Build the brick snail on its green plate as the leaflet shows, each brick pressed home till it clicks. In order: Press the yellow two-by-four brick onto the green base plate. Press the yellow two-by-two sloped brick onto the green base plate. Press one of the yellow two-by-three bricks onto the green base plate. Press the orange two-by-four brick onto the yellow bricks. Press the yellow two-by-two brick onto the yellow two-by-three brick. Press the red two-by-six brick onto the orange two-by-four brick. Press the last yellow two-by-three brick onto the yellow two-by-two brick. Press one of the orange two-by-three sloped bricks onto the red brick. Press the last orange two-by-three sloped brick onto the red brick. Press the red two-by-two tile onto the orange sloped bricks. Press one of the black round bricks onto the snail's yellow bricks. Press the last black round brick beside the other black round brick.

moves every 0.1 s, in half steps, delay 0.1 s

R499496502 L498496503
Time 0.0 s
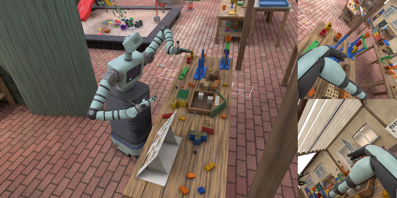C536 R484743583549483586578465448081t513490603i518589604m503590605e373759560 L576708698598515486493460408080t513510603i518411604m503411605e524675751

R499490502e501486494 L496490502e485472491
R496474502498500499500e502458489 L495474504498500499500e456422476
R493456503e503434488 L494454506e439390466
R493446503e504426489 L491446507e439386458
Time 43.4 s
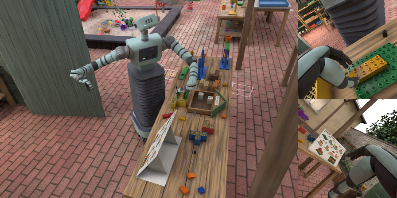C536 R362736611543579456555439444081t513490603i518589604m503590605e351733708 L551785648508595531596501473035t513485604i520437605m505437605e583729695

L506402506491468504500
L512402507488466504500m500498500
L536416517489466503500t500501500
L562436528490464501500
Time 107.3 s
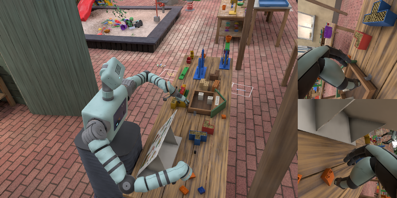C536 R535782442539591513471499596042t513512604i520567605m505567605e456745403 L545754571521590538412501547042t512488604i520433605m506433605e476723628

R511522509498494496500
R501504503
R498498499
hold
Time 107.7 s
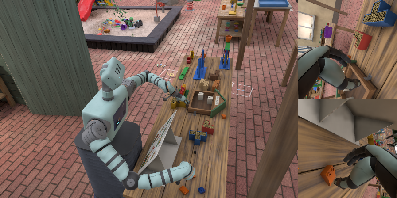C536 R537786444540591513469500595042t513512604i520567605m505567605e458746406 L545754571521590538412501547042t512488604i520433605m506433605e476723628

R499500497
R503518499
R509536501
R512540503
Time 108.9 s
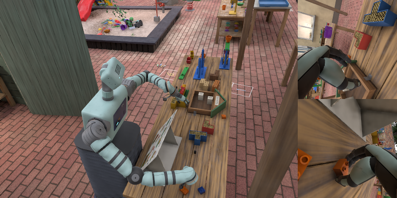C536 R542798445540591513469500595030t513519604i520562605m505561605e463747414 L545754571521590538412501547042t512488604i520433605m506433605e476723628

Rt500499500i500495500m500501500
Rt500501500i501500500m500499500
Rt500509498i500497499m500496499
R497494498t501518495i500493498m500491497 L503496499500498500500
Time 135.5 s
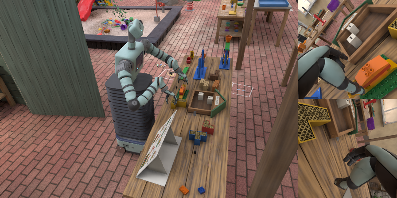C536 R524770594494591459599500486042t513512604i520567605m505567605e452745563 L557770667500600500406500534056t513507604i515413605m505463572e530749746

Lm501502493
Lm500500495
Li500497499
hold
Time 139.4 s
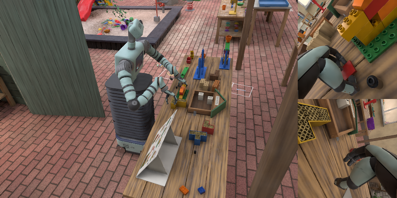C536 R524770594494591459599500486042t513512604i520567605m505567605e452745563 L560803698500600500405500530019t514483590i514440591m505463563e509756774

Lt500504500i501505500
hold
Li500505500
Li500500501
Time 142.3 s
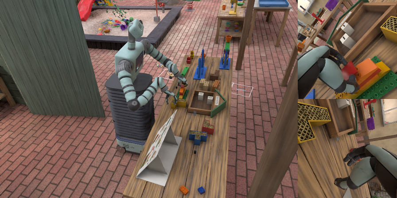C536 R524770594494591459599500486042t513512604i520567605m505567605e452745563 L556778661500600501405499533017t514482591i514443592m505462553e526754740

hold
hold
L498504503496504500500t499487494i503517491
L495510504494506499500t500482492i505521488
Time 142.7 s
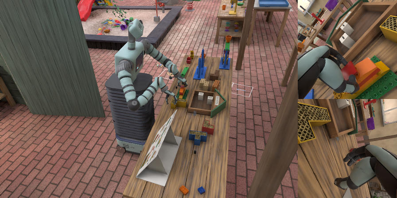C536 R524770594494591459599500486042t513512604i520567605m505567605e452745563 L556779661500600499406500534017t514482591i514443592m505462553e526754742

L495512504i505521487
L498510503
Lt500481491
hold
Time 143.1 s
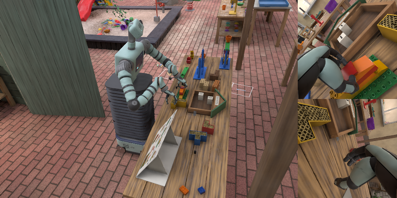C536 R524770594494591459599500486042t513512604i520567605m505567605e452745563 L555781662500600498406501535017t514482592i514443592m505462553e525755743

hold
L499502502
L499506502e504496505
L499508502
L499508502499500502500
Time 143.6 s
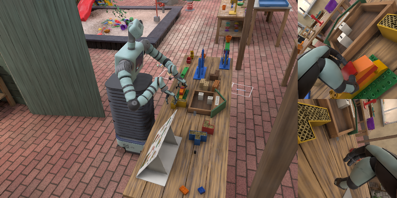C536 R524770594494591459599500486042t513512604i520567605m505567605e452745563 L555781662500600498406501535017t514482592i514443592m505462553e525754744

L499508502
hold
hold
L499502502t499486494i503517492
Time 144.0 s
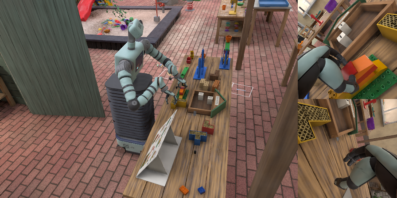C536 R524770594494591459599500486042t513512604i520567605m505567605e452745563 L555782662500600497406501535017t514482592i514443592m505462553e525754744

L499498502t500495498i501506498
Lt500501500i500499500
Lt500502500
Lt500503500i500498500
L497496501t500503500i500498500
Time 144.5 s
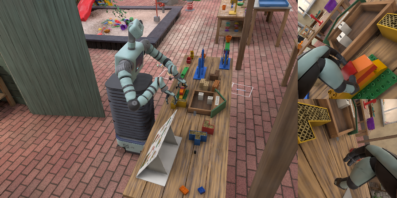C536 R524770594494591459599500486042t513512604i520567605m505567605e452745563 L555782662500600497406501535019t514484592i514441592m505462553e525755744

L497488501503500499500t499506500i499493500m500500501
L497480501505500499500t500497499i500504499m500501510
L497480501t501493499i501506499
L496482502t501487499i501506499
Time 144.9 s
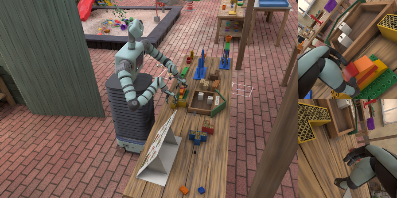C536 R524770594494591459599500486042t513512604i520567605m505567605e452745563 L555779662500600500406500535018t514484591i514442592m505464560e526754742

Lt501491500i501503500
L496496502t500498498i501505498m500500499
L496506502t499504500i500502500m500500499
L497514501t500501500i500502500m500499500
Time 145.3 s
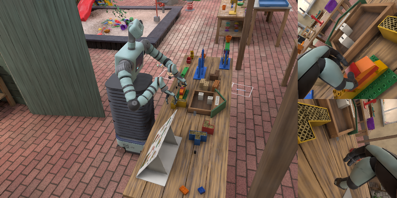C536 R524770594494591459599500486042t513512604i520567605m505567605e452745563 L554779662500600500406500535010t514478590i515447591m505464562e526754742

L499514502t500498501m500500501
L499510502t501496500
L498512503t500497499i500504499m500501500
L498514503t501493497i501508497m500500497
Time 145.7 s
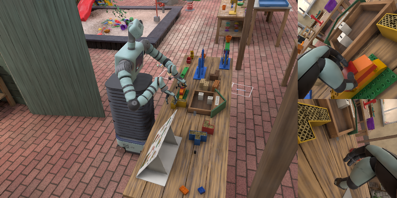C536 R524770594494591459599500486042t513512604i520567605m505567605e452745563 L554781662500600500406501535007t514476590i515448590m505464562e525755743

L499514502t501490496i502510496m500500497
Lt501492498i501507498m500500497
Lt501497501i500501501m500500497
Lt500501503i499496504
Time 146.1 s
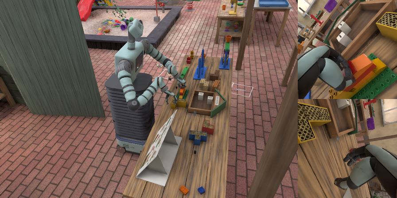C536 R524770594494591459599500486042t513512604i520567605m505567605e452745563 L555782662500600500406501535000t515467586i517456586m505464559e525755743

L496504502t500503503i499495504m500500498
L499482502t499507504i498491505m500500501
L500458500t498515505i497483505m500500502
L500442500t498518504i497481502e515484486
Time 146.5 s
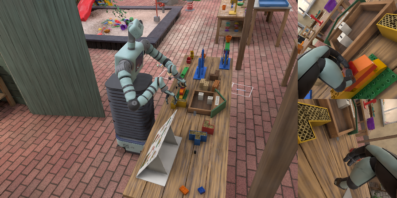C536 R524770594494591459599500486042t513512604i520567605m505567605e452745563 L555778662500600500406500535005t514473590i515448591m505464558e526754742

L497442501t498514501m500500504e517482487
L496462502t500510501
Lt500504499
Li500499500
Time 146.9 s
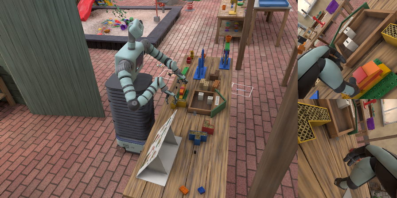C536 R524770594494591459599500486042t513512604i520567605m505567605e452745563 L555770662500600500406500535026t513488592i513434592m505464562e528752740

hold
hold
Lt501502503i500497504m500500504
Lt501507510i501490511m499496519
Lt503515512i503483512m499477536
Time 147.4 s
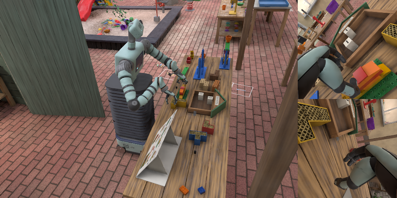C536 R524770594494591459599500486042t513512604i520567605m505567605e452745563 L555770662500600500406500535031t514490594i513429596m505464568e528752740

Lt499519509i505483508m500456538
Lt499516504i505489503m501455525
Li505495500m501466508
Lm501482500
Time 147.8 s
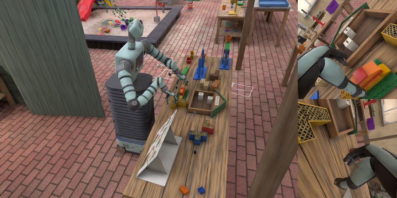C536 R524770594494591459599500486042t513512604i520567605m505567605e452745563 L555770662500600500406500535080t513510603i519411604m505418606e528752740

Lt499501500
hold
Lm500499500
hold
L496488511500502500500t500494501i500509501m500506500
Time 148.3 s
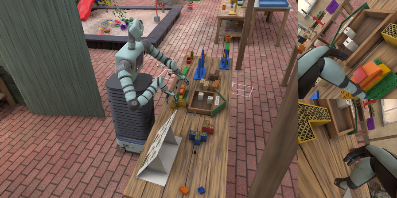C536 R524770594494591459599500486042t513512604i520567605m505567605e452745563 L555770662500600500406500535080t513511603i520411604m505410605e528752740

L491470527500508500500t500488501i500515501m500512500
L486456547500512500500t500487501i500515501m500512500
L483450567500514500500i500513500m500512500
L478460583502518501500t500493499i500512500m500512500
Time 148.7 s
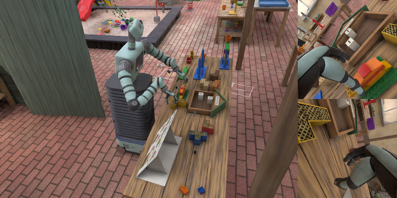C536 R524770594494591460599500486042t513512604i520567605m505567605e452745563 L552763669500600500409500541063t512499606i520426605m505421605e529750749

L473484591502518501500t500496498i500512500m500512500
L474516589500518500500t500492499i500505500m500512500
L479548578500520500500t500488500i500505500m500505500
L482568564502518501500t500489500i500502500m500505500
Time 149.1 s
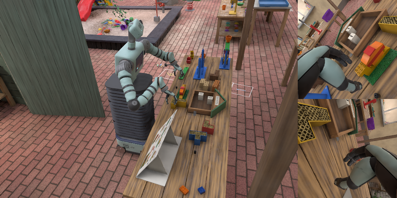C536 R524770594494591459599500486042t513512604i520567605m505567605e452745563 L547763688500600499416501554042t512492604i520437605m505436605e518750771

L486574550502516501500t501493500i499506499m500504499
L491570534500514500500t501500500i500501500m500502500
L494560517501510498500t500499500i500501500m500501500
L496540507501506498500t501487497i500505499m500506498
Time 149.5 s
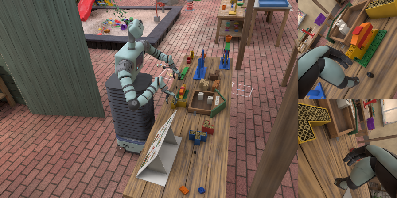C536 R524770594494591459599500486042t513512604i520567605m505567605e452745563 L545779698500600500423500563031t513484604i520441605m505439605e505753782

Lt500499500i500499500m500501500
L497500501t500500501m500499500
Lt499505501m500497501
hold
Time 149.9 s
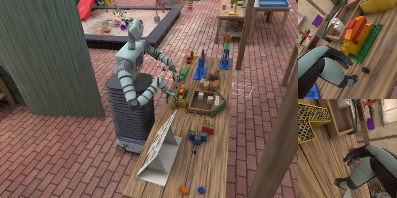C536 R524770594494591459599500486042t513512604i520567605m505567605e452745563 L545783698501600500424500565027t513481604i520441605m505440605e504753782

L500508493
L500526481
L499538478
L498542485
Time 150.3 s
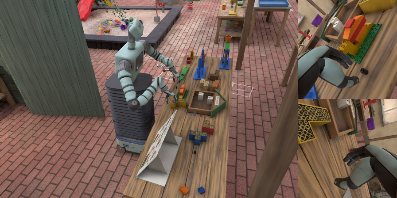C536 R524770594494591459599500486042t513512604i520567605m505567605e452745563 L545788695500600500424500565030t513482604i520440605m505440605e503757779

L498538492t500498500
L499530497t500494499i500502499m500502499
L497520501t500495500i500504500m500504500
L497510501
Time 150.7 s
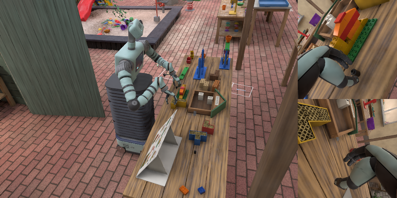C536 R524770594494591459599500486042t513512604i520567605m505567605e452745563 L545796694500600500424500565026t513479604i520441605m505440605e500759778

L499504502t500498501i500503501m500504501
Lt500497500i500504500m500504500
Lt500497500i500505500m500505500
L498496499t500496500i500505500m500505500
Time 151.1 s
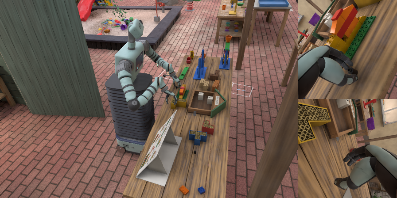C536 R524770594494591459599500486042t513512604i520567605m505567605e452745563 L545797694500600500424500565018t513476604i520445605m505445605e500759778

Lt500496500i500505500m500505500
Lt500496500i500505500m500505500
Lt500501500i500505500m500501500
L499482502t500498499i500501499m500501499
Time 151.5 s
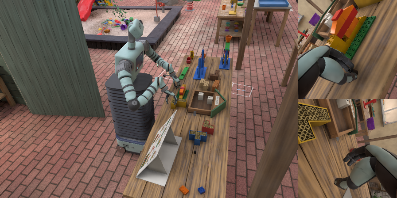C536 R524770594494591459599500486042t513512604i520567605m505567605e452745563 L545797694501600500424500565010t513473605i520450606m505450606e500759778

L499456502500498500500t500493498i499502499m500502499
L501430498500494500500t501488496i499502498m500504498
L506410494500486500500t501491498i499503499m500503499
L510400492500480500500t501492498i499504499m500504498
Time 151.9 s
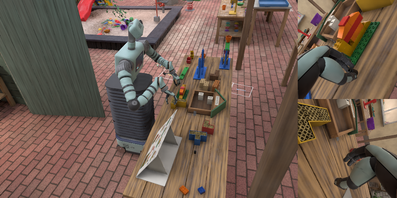C536 R524770594494591459599500486042t513512604i520567605m505567605e452745563 L545786694500600500421500562009t513472604i520450605m506450605e505757776

L513396489498480499500t501492498i499505499m499505498
L523400481498480499500t501490497
L537414473501478498500i499505498
L547452468501480498500m500505498
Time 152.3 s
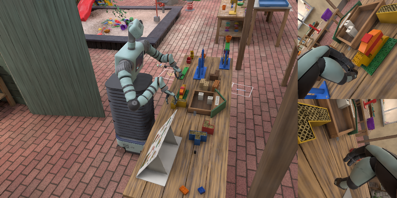C536 R524770594494591459599500486042t513512604i520567605m505567605e452745563 L550764690501600499413501548008t513472604i520451605m505450605e520753766

L552506464500480500500t500494499i499503499m500503499
L543542472499484497500t500492498i499504499m500504499
L519552488499490497500t500491497m500504498
L503540499499494497500t501490497i499505498m500505498
